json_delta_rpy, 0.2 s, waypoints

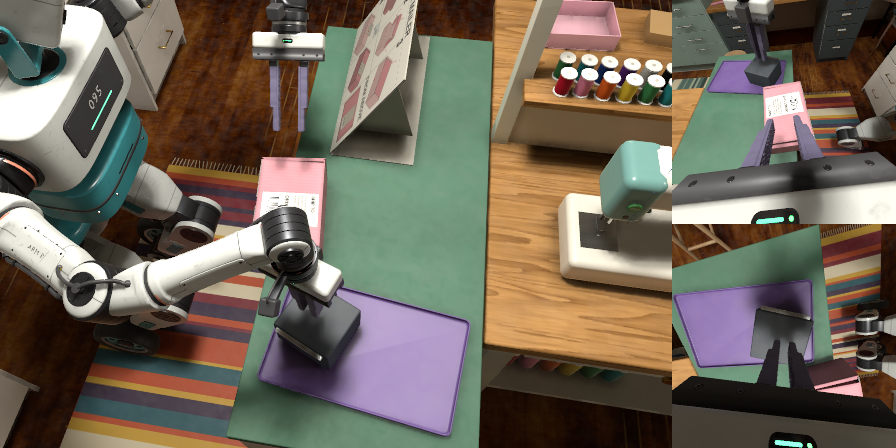R 610 -286 123, 6 1 -100, -94 34 -5, 15. L 508 36 204, 8 -70 -70, -99 -12 0, 36. Base. Camera 737 -615 1016, -11 48 -87, 98 18 -2

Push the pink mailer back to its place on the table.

{"right": {"position": {"x": 9.1, "y": -7.1, "z": -7.0}, "rotation": {"roll": -0.5, "pitch": 2.9, "yaw": -3.0}}, "left": {"position": {"x": -0.1, "y": -0.2, "z": 0.0}}, "base": {"forward": -0.1, "left": 0.0, "turn_left": 0.0}}
